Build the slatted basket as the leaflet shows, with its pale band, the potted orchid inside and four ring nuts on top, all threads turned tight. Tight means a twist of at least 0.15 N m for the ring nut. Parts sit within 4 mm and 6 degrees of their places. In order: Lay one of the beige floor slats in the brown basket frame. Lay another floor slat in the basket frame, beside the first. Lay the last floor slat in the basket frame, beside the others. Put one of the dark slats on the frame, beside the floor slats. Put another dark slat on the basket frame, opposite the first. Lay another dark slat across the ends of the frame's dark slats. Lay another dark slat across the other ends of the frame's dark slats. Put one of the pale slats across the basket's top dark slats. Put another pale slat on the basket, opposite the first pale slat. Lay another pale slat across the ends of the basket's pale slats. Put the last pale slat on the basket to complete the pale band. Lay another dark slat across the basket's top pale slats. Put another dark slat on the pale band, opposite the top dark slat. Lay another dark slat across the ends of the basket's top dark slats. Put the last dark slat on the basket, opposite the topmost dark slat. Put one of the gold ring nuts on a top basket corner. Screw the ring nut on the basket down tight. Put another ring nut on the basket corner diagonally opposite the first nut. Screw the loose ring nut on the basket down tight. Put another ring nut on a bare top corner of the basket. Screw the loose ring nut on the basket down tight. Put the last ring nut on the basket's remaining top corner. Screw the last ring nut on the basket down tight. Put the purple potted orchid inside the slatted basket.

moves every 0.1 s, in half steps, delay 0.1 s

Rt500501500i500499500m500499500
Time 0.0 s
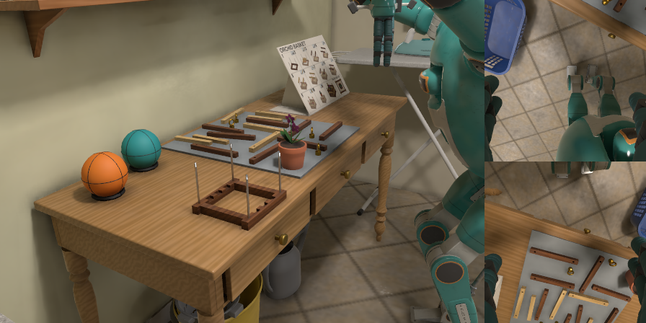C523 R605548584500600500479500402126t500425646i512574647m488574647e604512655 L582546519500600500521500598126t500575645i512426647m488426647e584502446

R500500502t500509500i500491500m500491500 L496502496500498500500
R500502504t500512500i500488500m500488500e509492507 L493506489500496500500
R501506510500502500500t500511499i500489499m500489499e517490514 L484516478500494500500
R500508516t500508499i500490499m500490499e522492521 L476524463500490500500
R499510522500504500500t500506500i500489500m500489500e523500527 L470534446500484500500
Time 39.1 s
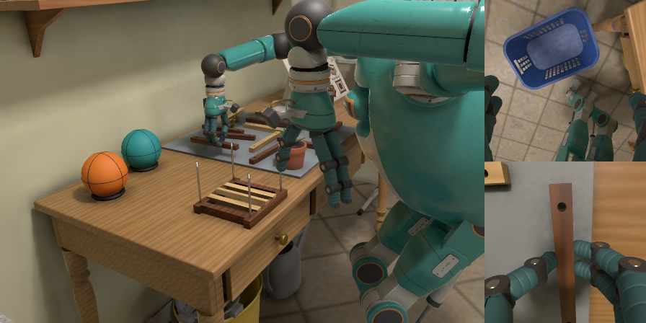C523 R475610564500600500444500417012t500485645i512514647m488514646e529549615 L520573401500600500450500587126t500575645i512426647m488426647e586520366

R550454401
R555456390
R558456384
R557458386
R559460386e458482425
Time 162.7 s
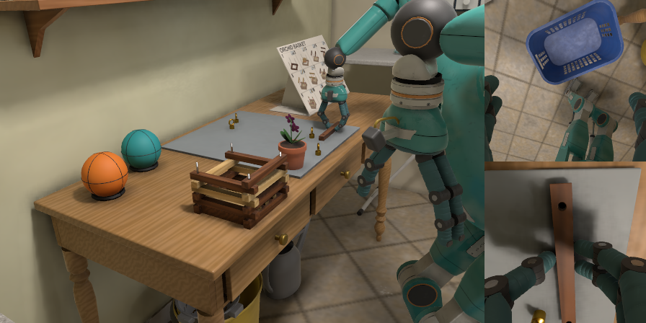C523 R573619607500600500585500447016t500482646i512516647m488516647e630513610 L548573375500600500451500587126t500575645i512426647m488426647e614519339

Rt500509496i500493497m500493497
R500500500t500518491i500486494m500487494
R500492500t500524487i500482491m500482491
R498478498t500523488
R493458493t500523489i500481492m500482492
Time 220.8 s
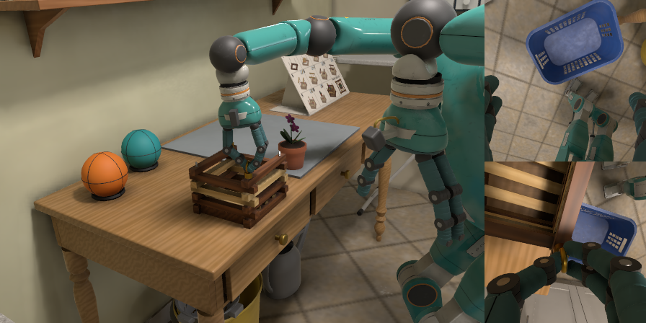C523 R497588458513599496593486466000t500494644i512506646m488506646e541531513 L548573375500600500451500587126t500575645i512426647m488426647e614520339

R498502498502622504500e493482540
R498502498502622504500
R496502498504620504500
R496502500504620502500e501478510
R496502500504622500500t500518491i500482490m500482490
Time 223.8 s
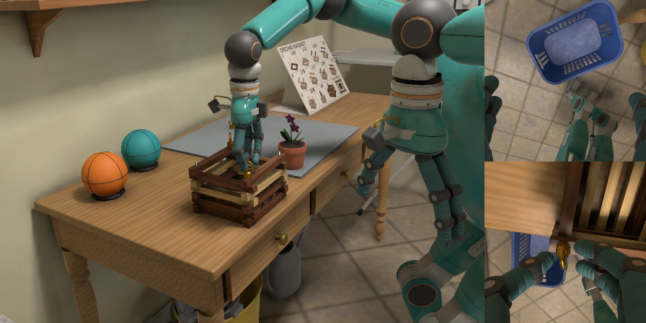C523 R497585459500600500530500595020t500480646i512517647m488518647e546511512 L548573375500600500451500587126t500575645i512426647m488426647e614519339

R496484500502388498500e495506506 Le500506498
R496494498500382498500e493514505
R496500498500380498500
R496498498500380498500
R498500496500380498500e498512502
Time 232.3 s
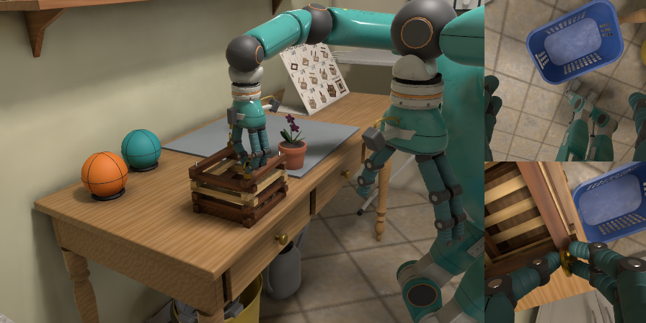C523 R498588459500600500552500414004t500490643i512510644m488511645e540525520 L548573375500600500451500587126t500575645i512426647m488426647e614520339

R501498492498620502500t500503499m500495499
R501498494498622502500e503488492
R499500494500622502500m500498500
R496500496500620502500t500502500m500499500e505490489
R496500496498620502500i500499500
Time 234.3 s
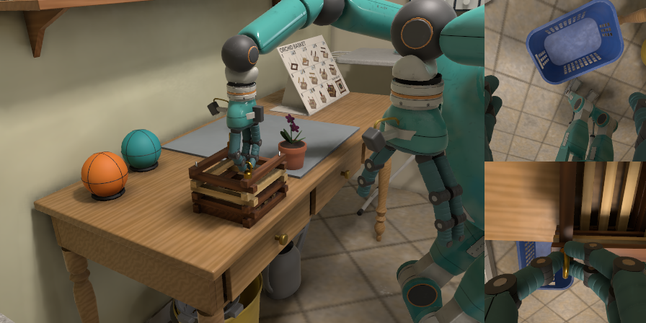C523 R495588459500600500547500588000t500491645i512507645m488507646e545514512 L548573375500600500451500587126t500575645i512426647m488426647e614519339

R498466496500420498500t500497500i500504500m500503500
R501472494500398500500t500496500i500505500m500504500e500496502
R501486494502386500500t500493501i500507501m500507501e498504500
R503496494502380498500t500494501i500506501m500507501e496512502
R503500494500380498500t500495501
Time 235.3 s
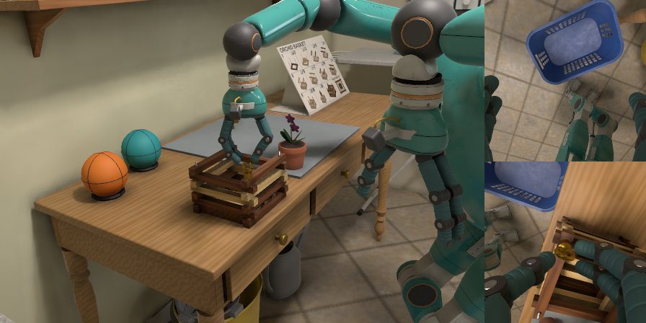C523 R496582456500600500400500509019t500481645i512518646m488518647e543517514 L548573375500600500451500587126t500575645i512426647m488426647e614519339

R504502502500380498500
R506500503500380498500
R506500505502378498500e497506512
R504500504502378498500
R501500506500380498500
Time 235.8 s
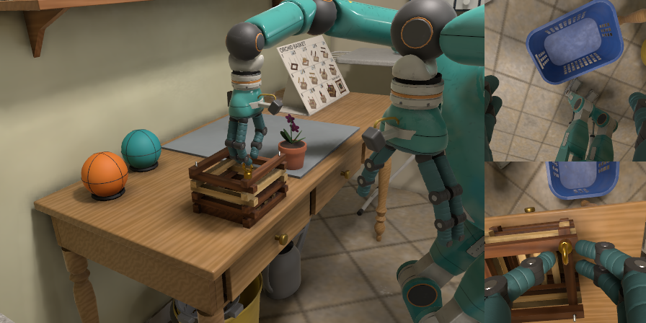C523 R498582457500600500440500420019t500481645i512518646m488518647e542519517 L548573375500600500451500587126t500575645i512426647m488426647e614519339

R499502506500380498500e497508512
R499500506500380498500
R500500504502380498500
R497500506500380498500e497508506
R496500504500380498500
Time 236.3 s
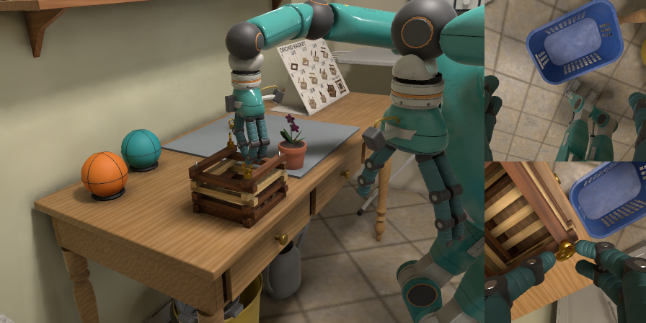C523 R498582459500600500555500417019t500481645i512518646m488518647e541522520 L548573375500600500451500587126t500575645i512426647m488426647e614520339

R494500503500380500500
R494502501502380500500e500510502
R494500501502380500500
R494498497502378498500
R496500498500388498500e500504496
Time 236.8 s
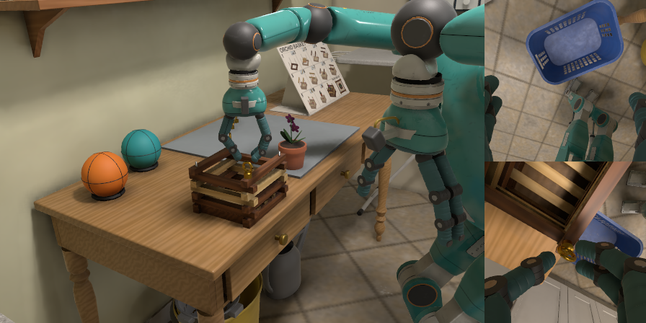C523 R496582460500600500599500513019t500481645i512518646m488518647e540525520 L548573375500600500451500587126t500575645i512426647m488426647e614519339

R498500500500430498500
R498500502500474500500
hold
R500500500
R500504500i500501501m500499500
R500522500t500504499i500498500m500497499
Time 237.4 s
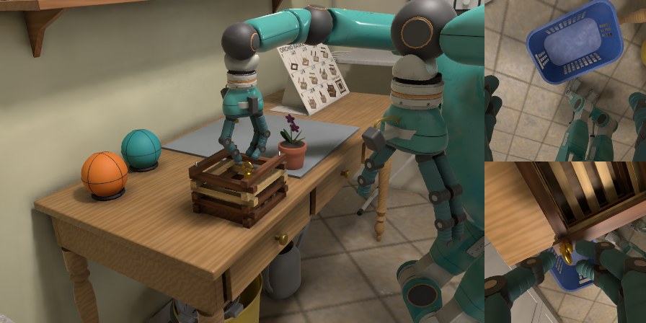C523 R495582459500600500585500553019t500481645i512518646m488518647e540525519 L548573375500600500451500587126t500575645i512426647m488426647e614519339

R500540500500508500500t500502500m500498500
R502532500500550500500t500503499m500497499
R504512500500594502500t500500501i500498500m500499500e500498504
R506500501500616502500t500502499m500498499e502488504
R506498501500620502500t500506498i500496499m500495498
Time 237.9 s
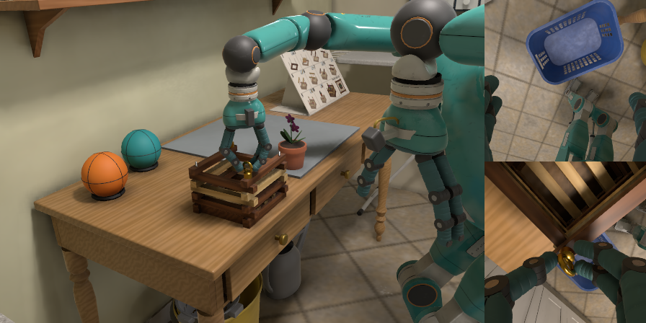C523 R496589460500600500598500520015t500484645i512516646m488517647e540528520 L548573375500600500451500587126t500575645i512426647m488426647e614519339

R506498499498620502500t500509496i500494497m500492497
R506500497498620502500t500510496i500494497m500491497e500490500
R504500496500620500500
R505500494500620500500t500506498i500497499m500494498e505488493
R503500492498622502500t500504499m500496499
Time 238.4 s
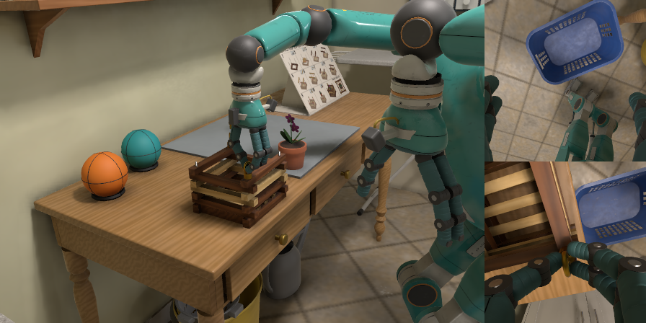C523 R497588459500600500561500421003t500490643i512510644m488511645e540526520 L548573375500600500451500587126t500575645i512426647m488426647e614519339

R503498492498622502500t500504499i500497500m500496499e503486492
R501500494500620502500e503490488
R499500494500620502500t500505498m500497500
R497498494500620502500t500504499m500498500e505492489
R496500496498622502500
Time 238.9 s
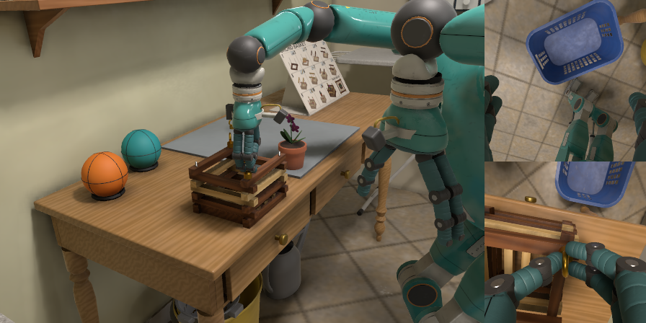C523 R498588458500600500455500411000t500491643i512508644m488508644e541523518 L548573375500600500451500587126t500575645i512426647m488426647e614519339

R494500495498622502500e505486489
R494500497498620502500
R494500497500620502500i500497500m500499500
R494500499500620502500t500505498i500496499m500498499e503494488
R494500501500620502500m500497499
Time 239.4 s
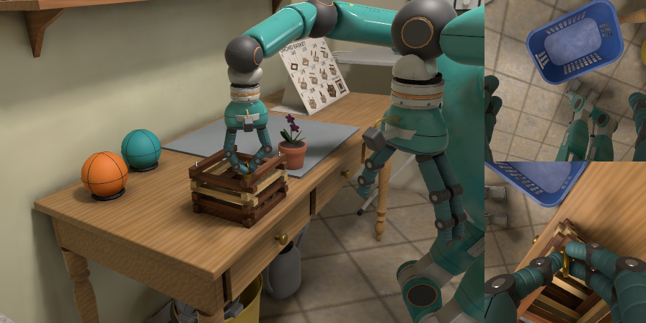C523 R497588457500600500400500490000t500491644i512508644m488508645e542521515 L548573375500600500451500587126t500575645i512426647m488426647e614520339

R494500503498620502500t500506498i500495498m500496499e503490494
R493500505498620502500
R495500506500620502500t500508497i500493497m500495499e507486495
R497500506500622502500
R497500506500622502500i500493497e507484495
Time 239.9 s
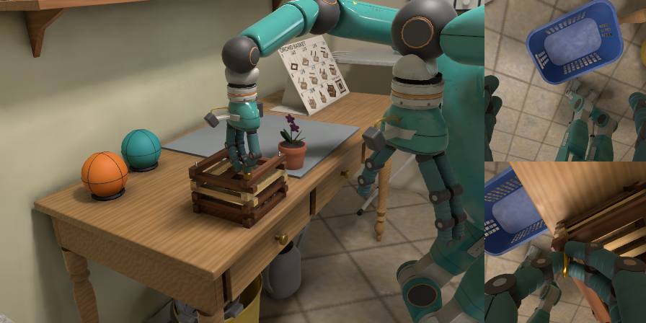C523 R495589457500600500458500591000t500492644i512507644m488507645e543518513 L548573375500600500451500587126t500575645i512426647m488426647e614519339

R499500506498620502500t500506498m500497499
R501498506498610502500t500504498i500495498m500498499e509478493 Le500500500
Rt500501500i500499500m500499500
R500494500500500500500t500499500i500501500m500501500
R498478498500452498500t500498500i500503500m500502500
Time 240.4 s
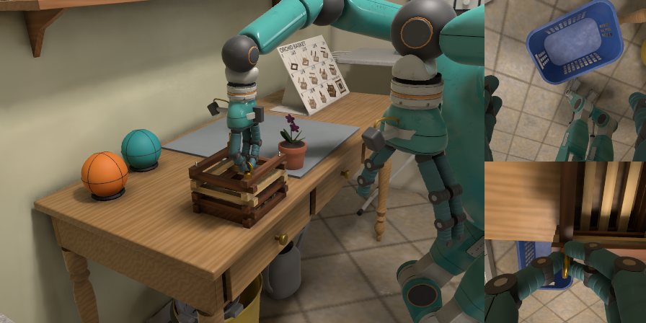C523 R495588459500600500548500588000t500492644i512507644m488507646e545514512 L548573375500600500451500587126t500575645i512426647m488426647e614519339

R498466496500420498500t500497500i500503500m500504500e502496502
R501472494502398498500t500496499i500505500m500504499e502500500
R501486494502384500500t500493500i500506501m500507500e496506500
R503498494500380498500t500493501i500506502e494512503
R503498494500380498500m500505501
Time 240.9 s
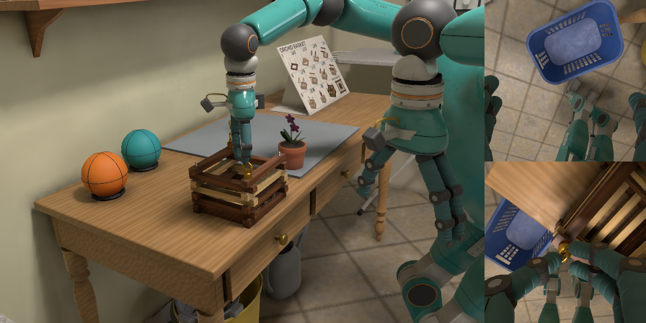C523 R495583458500600500475500597009t500487644i512513645m488513645e545514512 L548573375500600500451500587126t500575645i512426647m488426647e614519339

R504504496502380498500t500497501i500503501
R504498496500380498500e497506506
R506500499500380498500
R506500499500380498500i500501500
R506502501502380498500e495510507
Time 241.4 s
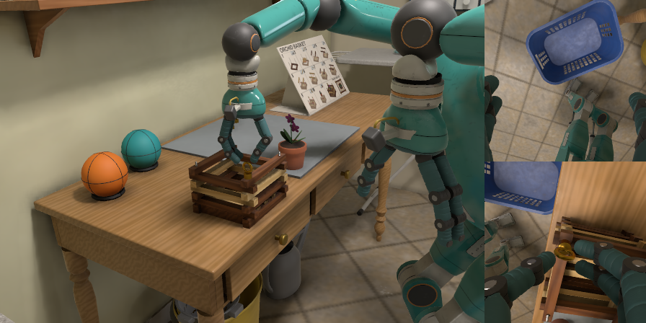C523 R496582457500600500402500520019t500481645i512517646m488517646e543517514 L548573375500600500451500587126t500575645i512426647m488426647e614519339

R506500503500380498500
R506500503500380498500e497504512
R504500504500378498500
R504500504500378498500
R501502506500380498500e495510509
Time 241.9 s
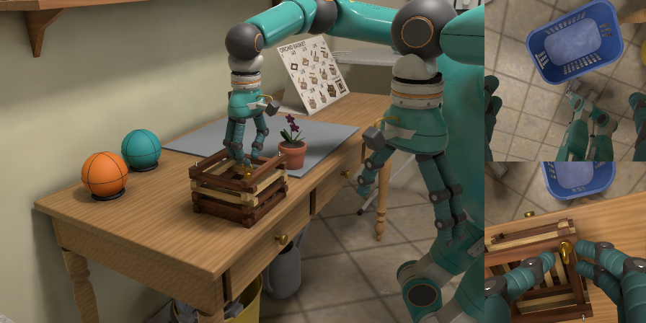C523 R498583457500600500431500428019t500481645i512518646m488517646e542519517 L548573375500600500451500587126t500575645i512426647m488426647e614519339

R499500506502380500500
R499498506502380500500
R499502506500380498500e495510507
R498500504500380498500
R496500504502380498500
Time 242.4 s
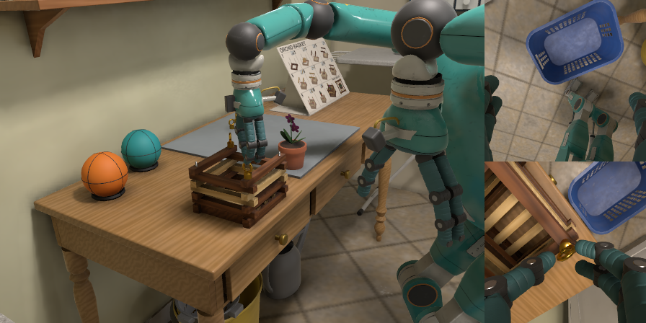C523 R498583459500600500546500411019t500481645i512518646m488517646e541522520 L548573375500600500451500587126t500575645i512426647m488426647e614519339

R496500504502380498500e500506500
R494502501500380498500
R494498499500380500500
R494500499500378498500e500506496
R494500497502386498500
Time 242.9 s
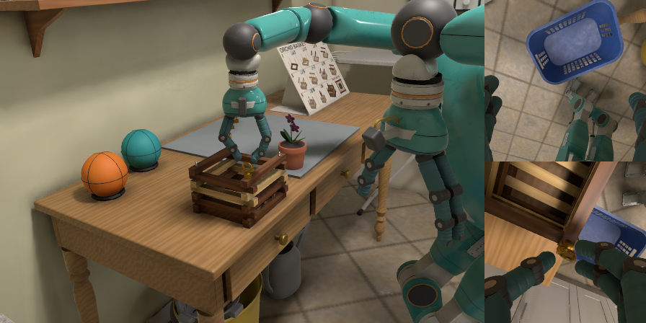C523 R496583460500600500600500502019t500481645i512518646m488517646e540525520 L548573375500600500451500587126t500575645i512426647m488426647e614519339

R496500498500430500500
R500500500500474500500
R500500502
hold
R500504500
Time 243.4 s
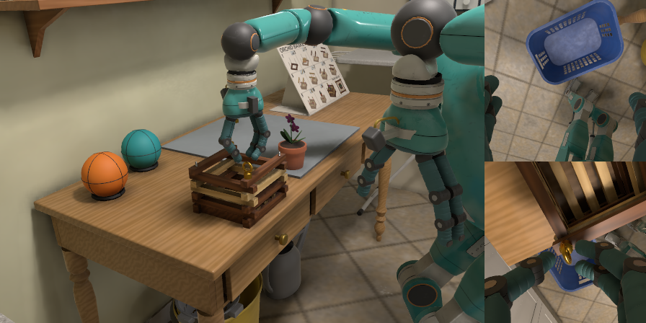C523 R495582459500600500584500554019t500481645i512518646m488517646e540526519 L548573375500600500451500587126t500575645i512426647m488426647e614519339

R500524500t500504499i500497499m500498499
R500540500500508500500t500503500i500497500m500498500
R502532500500550502500t500504499i500497500m500498500
R504512500500594502500t500509497i500493498m500493498e501496506
R506500501498616502500t500500501i500499500m500500501e501488508
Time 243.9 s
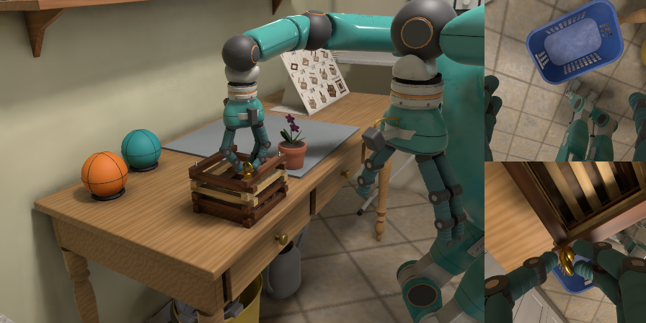C523 R496588459500600500592500540014t500484645i512515646m488516646e540529519 L548573375500600500451500587126t500575645i512426647m488426647e614519339

R506498501498620502500t500506498i500495498m500494498
R506500499500620500500t500513494i500491496m500488495e504492502
R506500497500622500500t500520490i500486494m500484493
R507498495500622502500e503486494
R505498494498620502500t500515492i500488495m500490496
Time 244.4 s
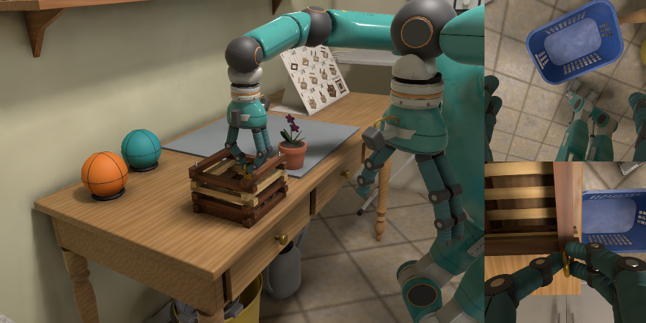C523 R497589459500600500577500436000t500492642i512508643m488509644e540526520 L548573375500600500451500587126t500575645i512426647m488426647e614519339

R503496494498620502500t500514493i500486495m500493498
R501496494500610502500t500510495i500490496m500495499e505488493
Rt500503498i500498499m500498499
R500494500500502500500t500497500i500509502m500500499
R500478504500452498500t500496500i500510502m500502499
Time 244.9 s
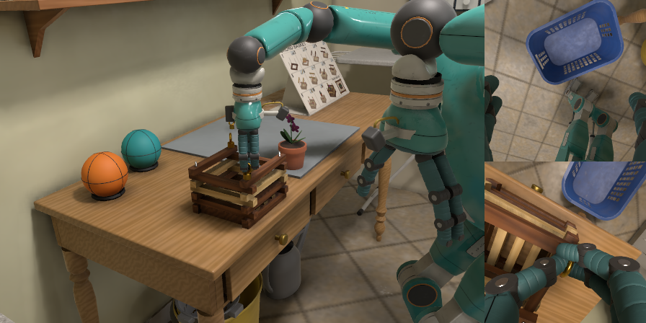C523 R498589458500600500495500400000t500496642i512500641m488507644e541524519 L548573375500600500451500587126t500575645i512426647m488426647e614519339

R498466504500418498500t500495500i500509502m500503499
R496470502500398500500t500497500m500501499e500494500
R494486501502386500500t500495502i500504502m500503501e500502498
R494496499502380498500t500494502i500505502m500505502e501504492
R494502495502380498500t500493503i500505502m500506503
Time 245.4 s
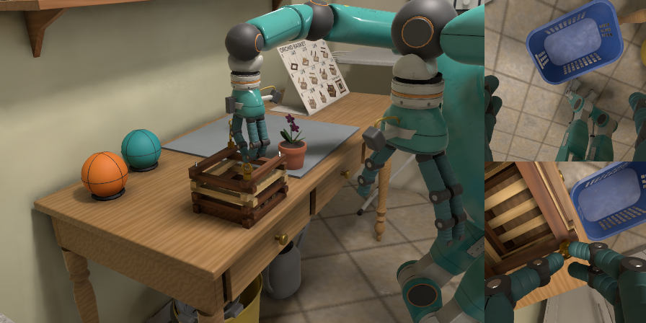C523 R497582459499600500564500423004t500489642i512511644m488510643e541523519 L548573375500600500451500587126t500575645i512426647m488426647e614519339

R497500494500380498500i500505502m500505503
R501502494500380498500t500496502m500504502
R503500492500380498500e501506494
R505500494502388500500e500498496
R504500496500428500500t500499500m500501500
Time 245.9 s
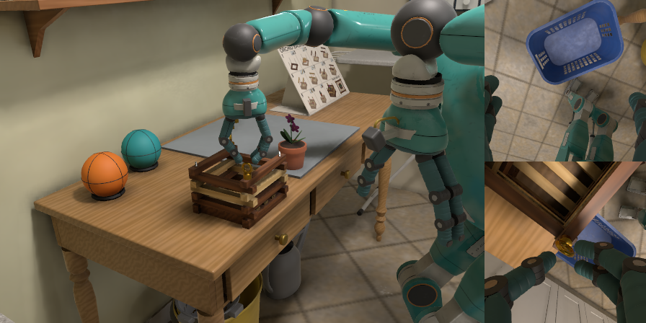C523 R496583457500600500597500524018t500482646i512517646m488517647e541526517 L548573375500600500451500587126t500575645i512426647m488426647e614519339

R502500500500474500500
R500500500500496500500
hold
R500504500500502500500t500505500i500496500m500496500
R498522498500516500500i500495500m500495500
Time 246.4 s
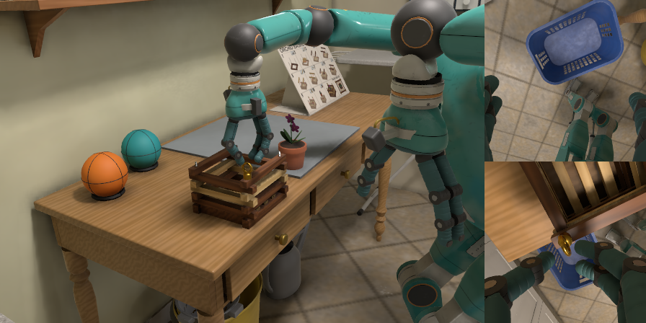C523 R497583457500600500585500553019t500481646i512517646m488518647e541526517 L548573375500600500451500587126t500575645i512426647m488426647e614519339

R496540498500536500500t500505500m500495500
R496532498500562500500t500505500i500495500m500495500
R494510499500586502500t500505500i500495500m500495500e501502494
R494500499500604502500t500505500i500495500m500499500e504492496
R496498502500614502500t500505500i500495500m500501500
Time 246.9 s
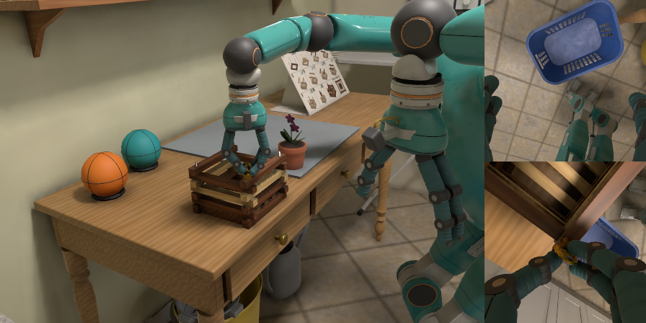C523 R496589456500600500600500502004t500489646i512510647m488511647e540529516 L548573375500600500451500587126t500575645i512426647m488426647e614519339

R496500502500616502500t500505500i500495500
R496500504498618502500t500506497i500496498m500495498e500492500
R495500506498618502500t500506497i500496498m500493498
R495500506500618502500
R497500506500618502500t500503498e502490502
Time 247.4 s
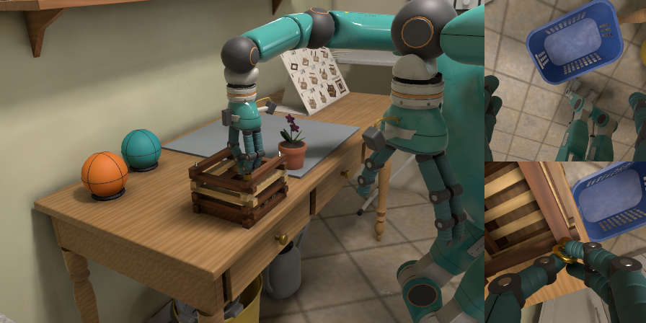C523 R495589457500600500549500413000t500494645i512507647m488507645e541527516 L548573375500600500451500587126t500575645i512426647m488426647e614519339

R499500506500618502500
R501500506498618502500
R501500506498618502500e501486510
R503502506500618502500
R504504504500618502500
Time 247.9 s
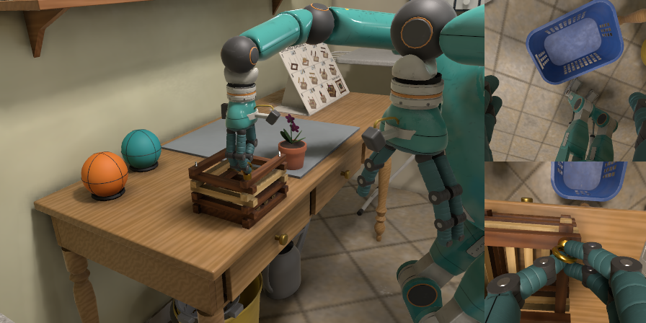C523 R495589459500600500445500416000t500494644i512507646m488505645e541525517 L548573375500600500451500587126t500575645i512426647m488426647e614519339

R506506505500618500500e502488502
R506508503500618500500
R506508503500618502500
R508508501500618502500e502486498
R506508501500618500500e505482491
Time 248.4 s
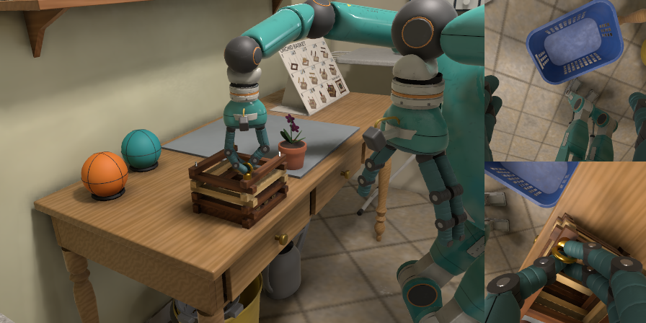C523 R496589459499600499401499510000t500494644i512507646m488505645e541522518 L548573375500600500451500587126t500575645i512426647m488426647e614519339

R506508499500616500500
R504508498500604500500
R504508498500588500500
R502508498500568498500e503494488
R502506498500548498500
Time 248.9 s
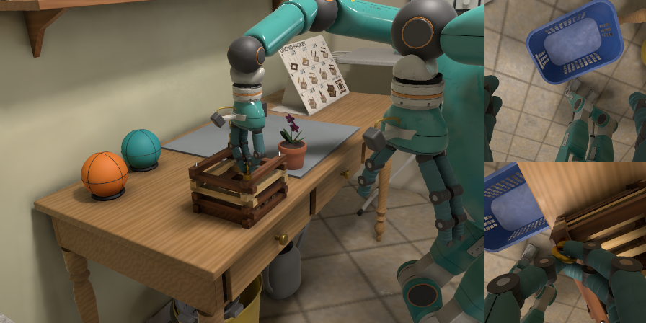C523 R498589458499600499449500586000t500494644i512507646m488505645e542518517 L548573375500600500451500587126t500575645i512426647m488426647e614519339

R502506500502526498500
hold
hold
R500504502500492498500
R500502502500482498500t500498500i500501499m500503500
